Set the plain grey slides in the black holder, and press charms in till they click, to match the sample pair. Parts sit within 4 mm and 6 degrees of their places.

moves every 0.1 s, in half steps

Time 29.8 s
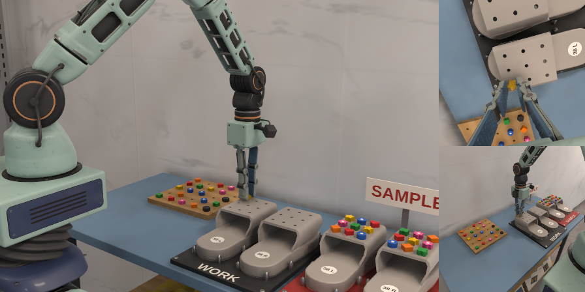C514 R519601551501600500438500422020e475469508

R500502500500500500510
R500502500500500500506
hold
R500498500
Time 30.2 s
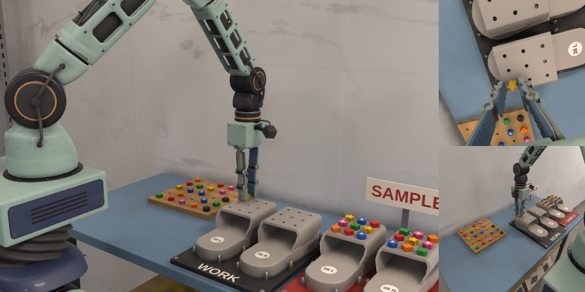C514 R519601551500600500438500422026e475468508

R500496500
R498484501
R495472507500500500507
R480476529
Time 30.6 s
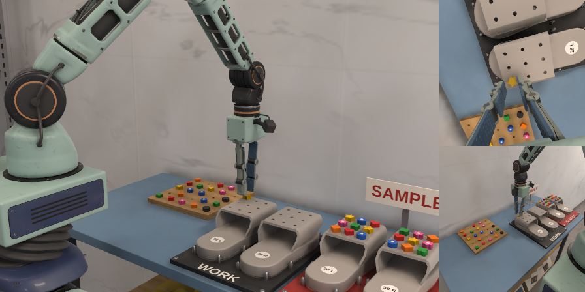C514 R518597552501600500438500422030e473467508

R464490554
R451508570e492506538
R446520577
R443530579
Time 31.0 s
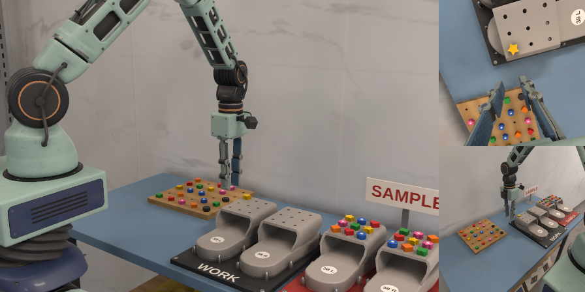C514 R507600567500600500438500422033e471467515

R444534581
R445538578
R448538573
R453536566
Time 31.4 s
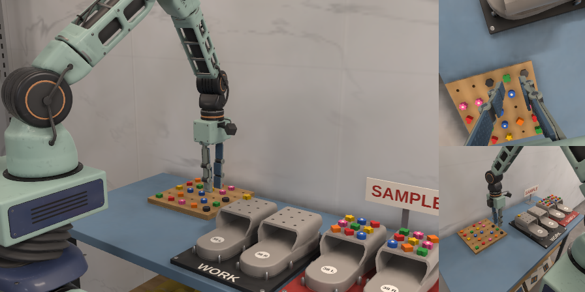C514 R495608584500600499438499422033e468473529

R461534554502498499500
R475528536e499522527
R485520523
R493510511
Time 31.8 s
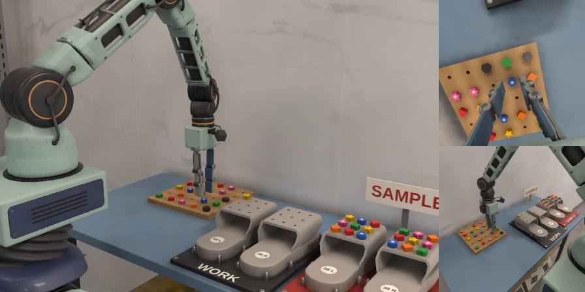C514 R490613591500600500438500421033e467478536

hold
R499500498
hold
hold
hold
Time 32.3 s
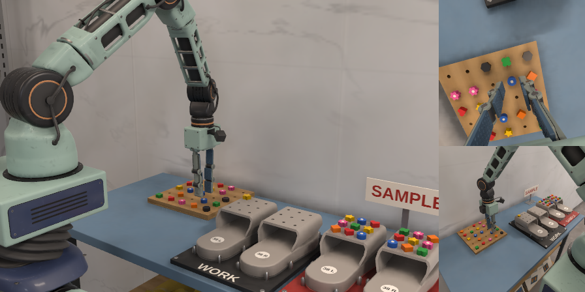C514 R490613591500600500438500421033e467478537

R501514502
R501528502
R500530500
R500518500
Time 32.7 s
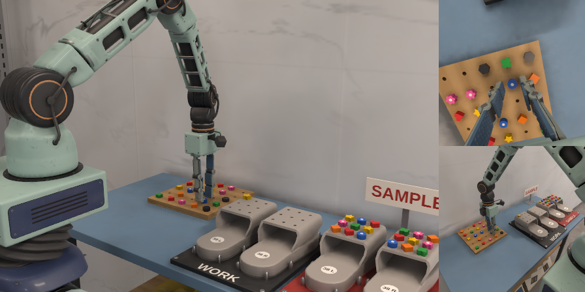C514 R490618591500600500438500421033e468481538

R500508500
hold
R500500500
R500500500500500500476
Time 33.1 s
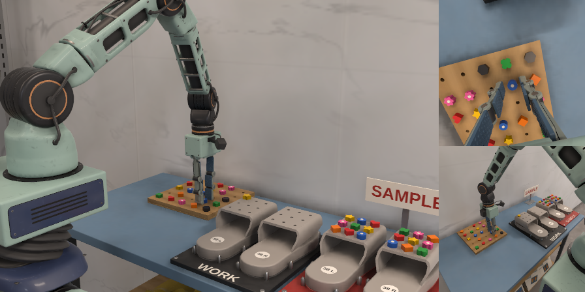C514 R490619591500600500438500421033e468482539

hold
hold
hold
hold
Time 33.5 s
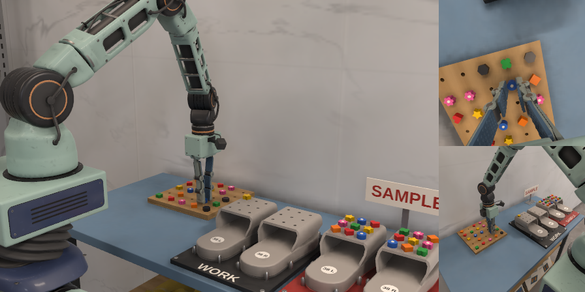C514 R490619591500600500438500421019e468482539

hold
R500492500
R500480500
R503462495
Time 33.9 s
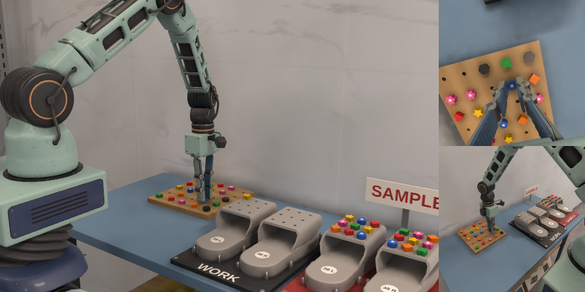C514 R490617591500600500438500421018e468480538

R512448483
R525442464
R543444445
R553454432500502503500e515470436
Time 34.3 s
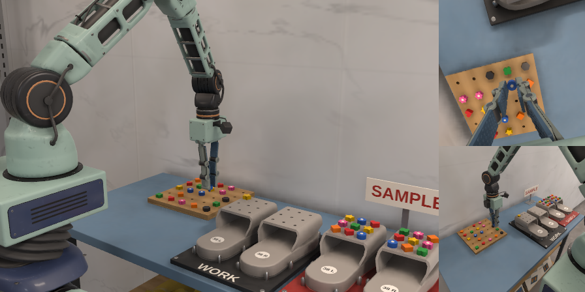C514 R496605584501600500438501421018e467472529

R556462426e518476437
R557468421e515478439
R558472422e512482444
R560478421e513488449
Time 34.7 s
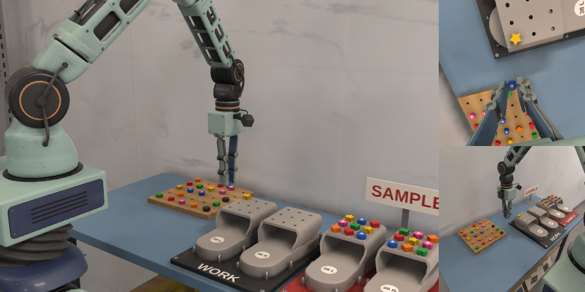C514 R508597567500600501438501422018e470467516

R560482421e512492452
R556486426e513496456
R550490434e513498462
R538498449499502498500e511502473
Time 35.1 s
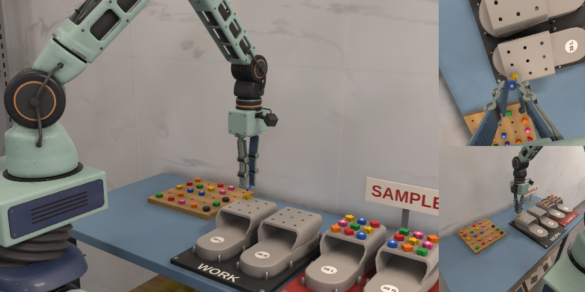C514 R520594552500600501438501422018e473466506

R525502464
R515504480
R507502492
hold
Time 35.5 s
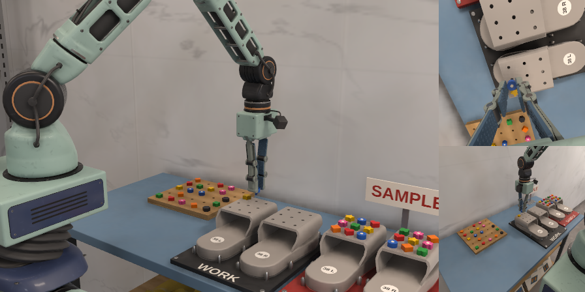C514 R524595546501600500437501422018e474466503

hold
hold
R500512500
R500524500
R500524500
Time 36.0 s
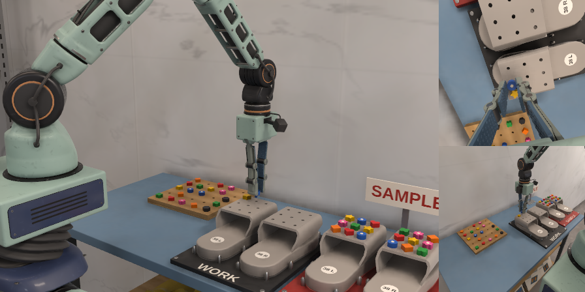C514 R524597546500600500437500422018e475468504

R500520500
R500518500
R500520500
R500518500
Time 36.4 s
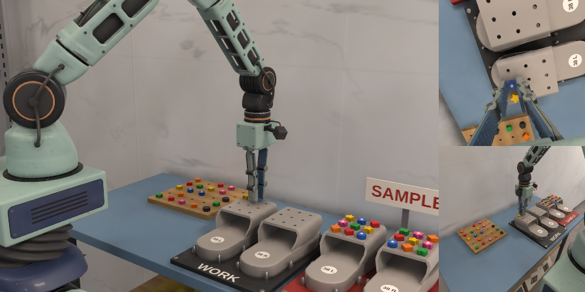C514 R524601546501600500437500422018e477469505

R500518500
hold
R500518500
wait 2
R500510500
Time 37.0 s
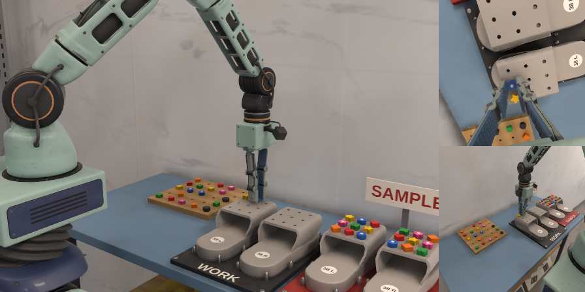C514 R524601546501600500437501422018e477470505

R500502500500500503510
R500500500500500503505
R500500500500500500500
hold
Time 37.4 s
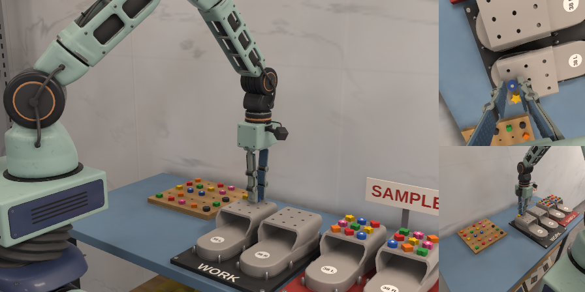C514 R524601546500600500437500422024e477470505

R500498500
R498484501
R491472508500500500509
R469474525
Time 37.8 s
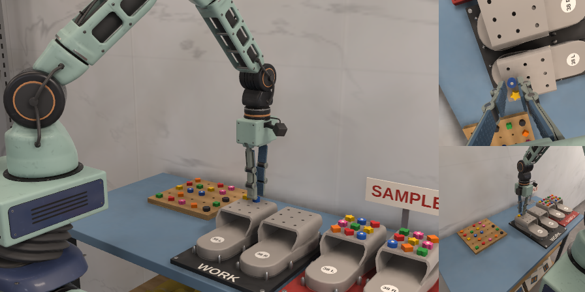C514 R523598547500600500437500422025e475468505

R445486547
R429500562
R423510567e477494539
R422516568e481498541
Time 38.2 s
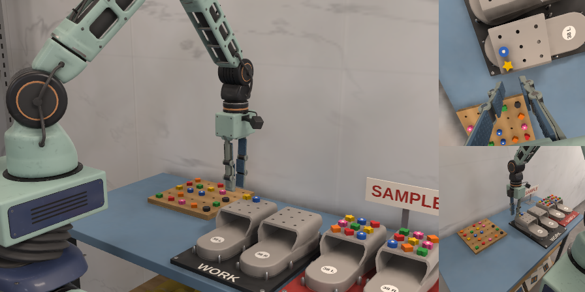C514 R509597559500600500437500422033e470465512

R420518567e478502546
R419522568500498500500e477506552
R423524567
R422526568
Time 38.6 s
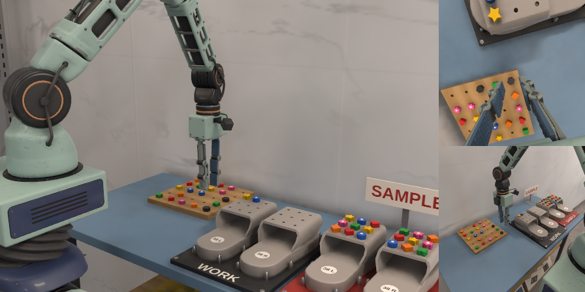C514 R492602573500600499438500422033e465466523

R422528568
R422528566
R425528563
R433528557e478522549
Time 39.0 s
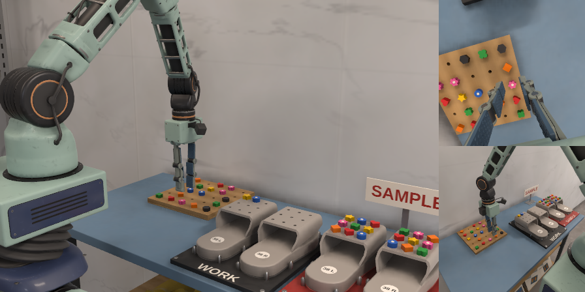C514 R475608588500600499438499422033e458470536

R445526550502498499500e483522539
R461522534e485518530
R474516521
R488508510
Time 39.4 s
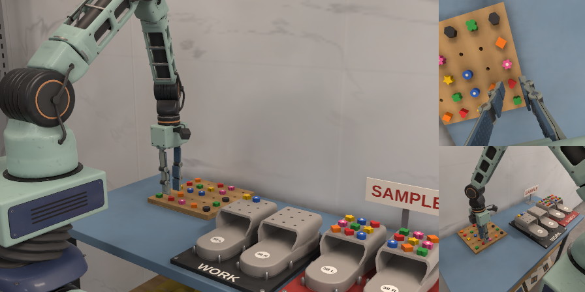C514 R466613596501600500438500421033e455474543

hold
hold
hold
R500514500
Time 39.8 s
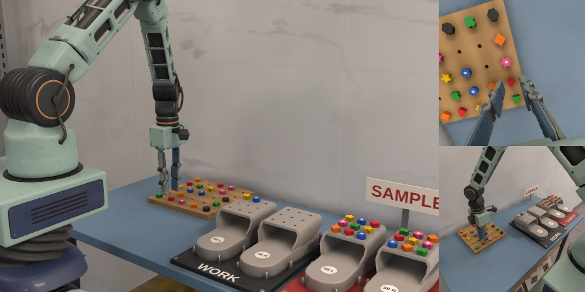C514 R465613596500600500438500421033e455474543

R500528500
R502528499
R502518499
R500510500
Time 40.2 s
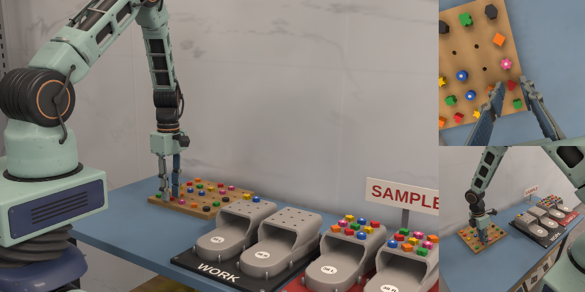C514 R465618596500600500438500421033e456477546

hold
hold
R500498500500500500476
hold
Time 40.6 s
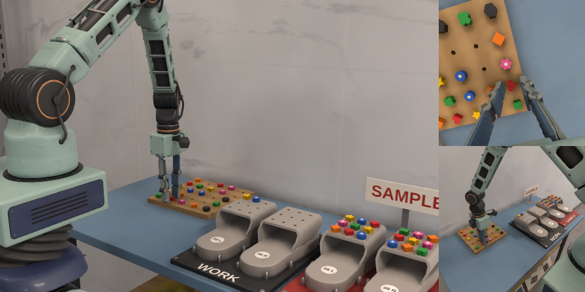C514 R465619596500600500438500421032e456477546

hold
hold
hold
hold
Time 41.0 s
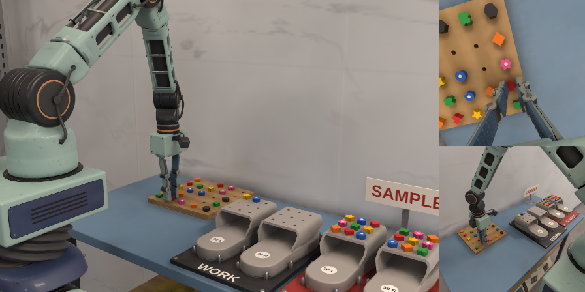C514 R465619596500600500438500421018e456477546

R500498500
R500486500
R500470497
R513456487
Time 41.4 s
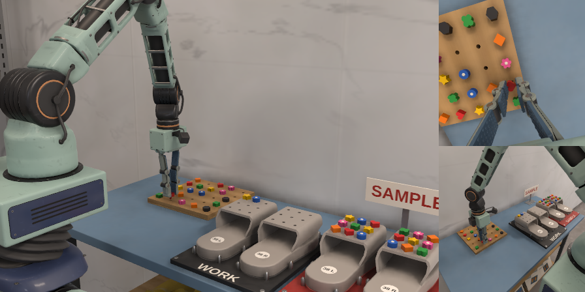C514 R466614596500600500438500421018e455475544

R531448475
R553450457
R566456442500502503500
R575464434e534476437
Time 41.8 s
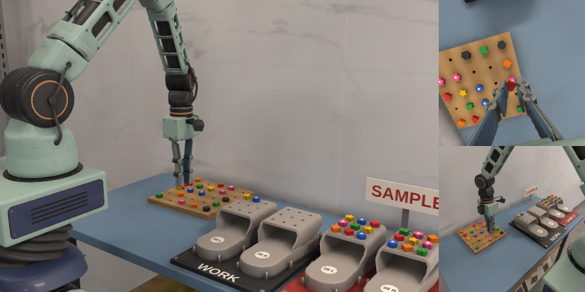C514 R478604586500600501438500422018e458468533

R580470433e534482440
R581476432e529486443
R580478430e526490446
R581480432e524494450
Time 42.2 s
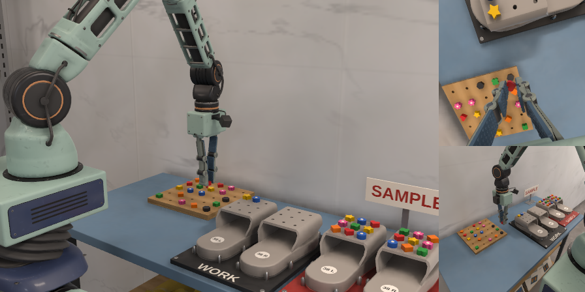C514 R495599571500600501438500422018e464464521

R581482432e524496453
R580486433e525500454
R580488430e525504454
R580490430e525508457
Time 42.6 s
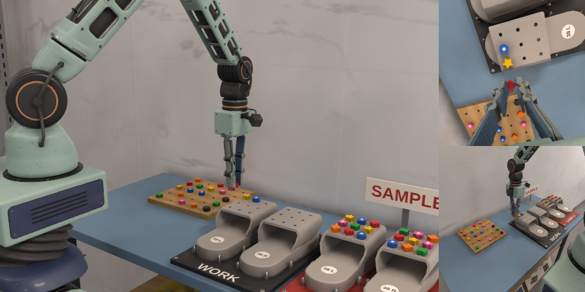C514 R513595556500600500438500422018e470464510

R578490434e525510461
R573492438499502498500e525510467
R563498447
R542502463
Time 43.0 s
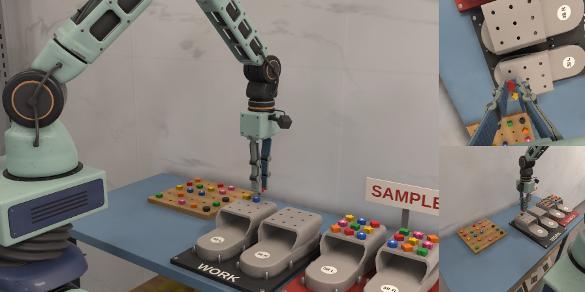C514 R527594543500600500437500422018e475467502

R528504477
R512502490
R505502496
hold
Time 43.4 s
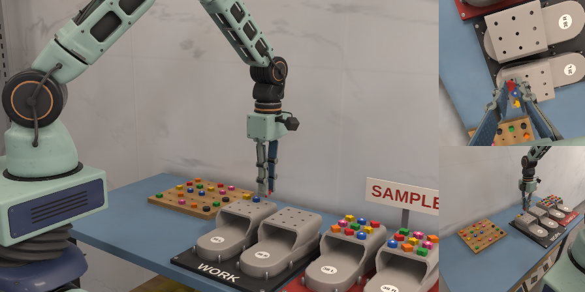C514 R530595541500600500437500422018e477468501

hold
R498512501
R498522501
R498524501
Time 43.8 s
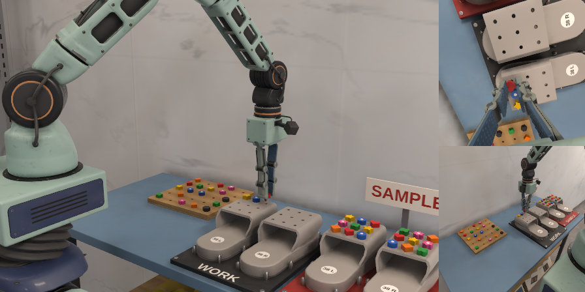C514 R530598542500600500437500422018e478469502

R500518500
R500518500
R500520500
R498520501
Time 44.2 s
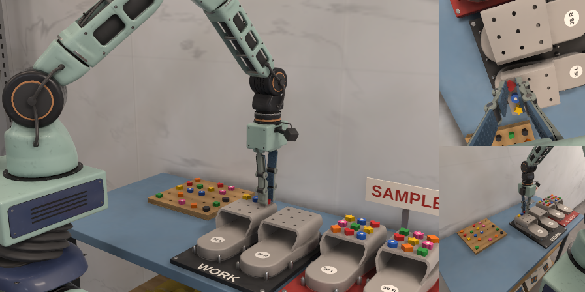C514 R530601542501600500437500422018e479471503

R500518500
hold
hold
R498510501
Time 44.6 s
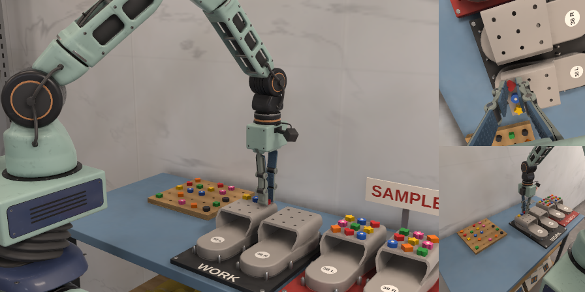C514 R530601542501600500437501422018e479471503

R498502501500500503510
R498502501500500503505
R500500500500498500500
hold
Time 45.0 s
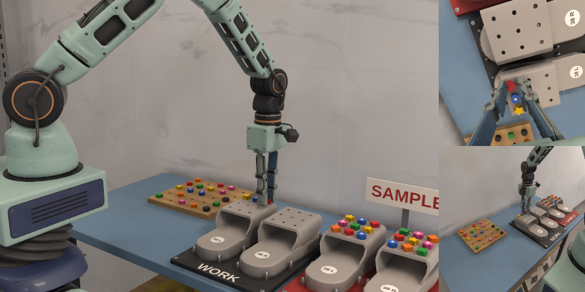C514 R530601542500600500438500422023e479471503

R500496500
R497484503
R491472508500502500509
R472472525
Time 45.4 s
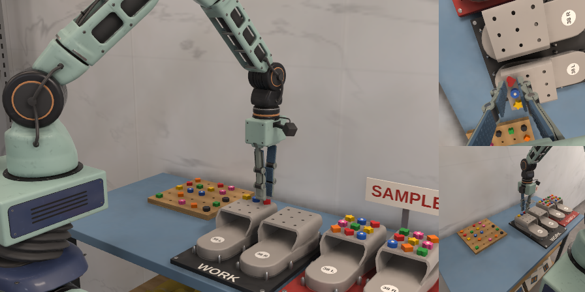C514 R528597543500600500437500422027e477469502

R450484543e476482514
R434494558500498500500
R423504564
R423510567
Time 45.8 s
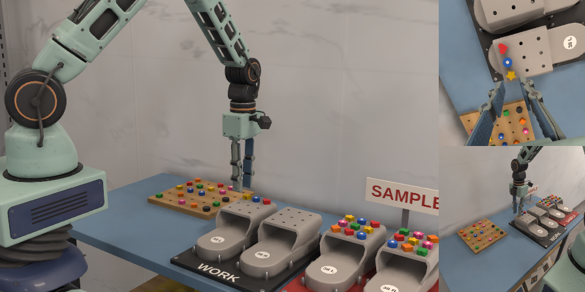C514 R513597556500600500438500422032e472465508

R422516568
R425518566
R423520564e482504545
R425524566e484508547
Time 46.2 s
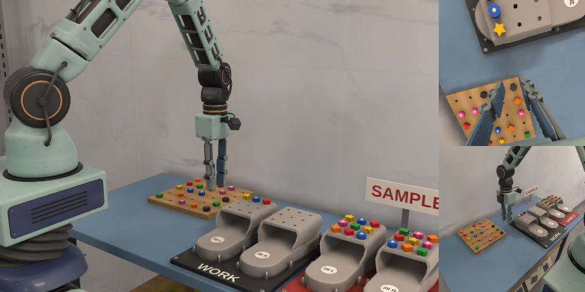C514 R497601570500600500438500422032e467465519

R425526563e482512551
R423530564e477516554
R428532561e477520554
R437534556e480522552
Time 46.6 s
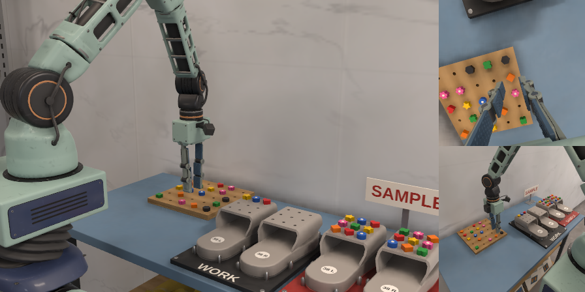C514 R481608584500600500438500422032e462469530

R448532547e485522545
R467528529500498500500e491518533
R480522516e496514521
R492514506
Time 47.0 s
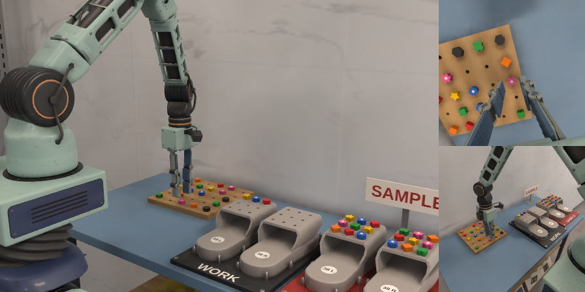C514 R474613589500600499438499421032e459473539

hold
hold
hold
R500514500
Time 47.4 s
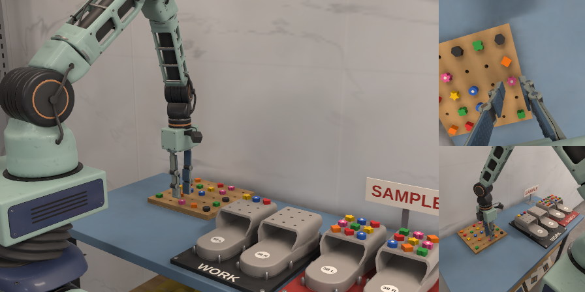C514 R474614589500600500438500421032e460473539

R500526500
R500526500
R500518500
R500508500
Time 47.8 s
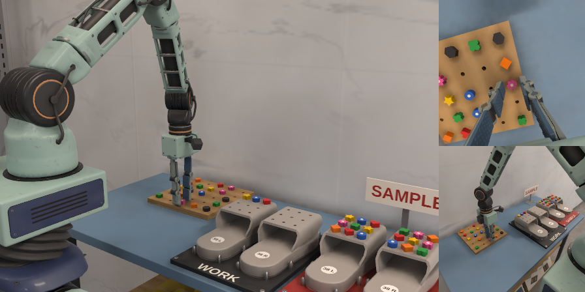C514 R474618589500600500438500421032e461476541

R500504500
hold
R500500500500500500478
hold
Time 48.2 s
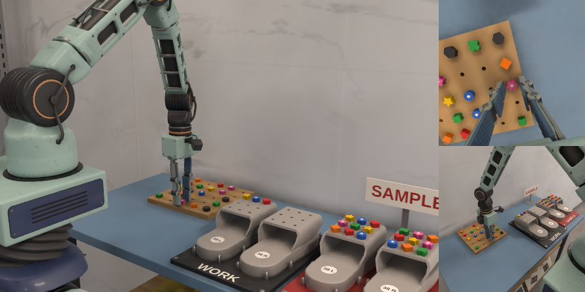C514 R474619589500600500438500421025e461477541

hold
hold
hold
hold
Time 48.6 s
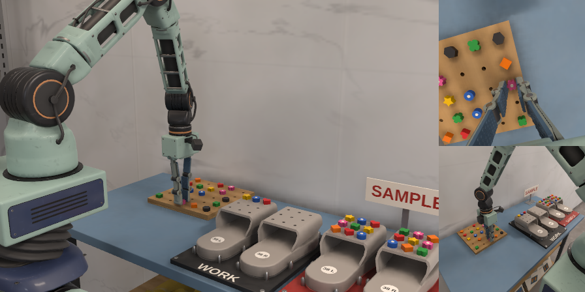C514 R474619589500600500438500421020e461477541

R500492500
R500478500
R505464491
R520452476
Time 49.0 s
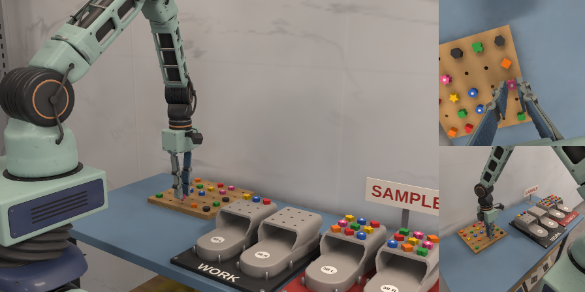C514 R475613588500600500438500421020e460473539

R536450458
R550454441
R559460429500502500500e522470431
R563464426e522476431
